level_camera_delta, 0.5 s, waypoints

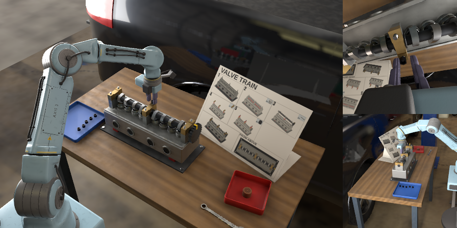R -71 835 1082, 1 100 0, -77 1 64, 21. Base. Camera 1030, 0 64 77, 100 0 0

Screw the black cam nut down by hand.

R505499504500430501500 B500500500
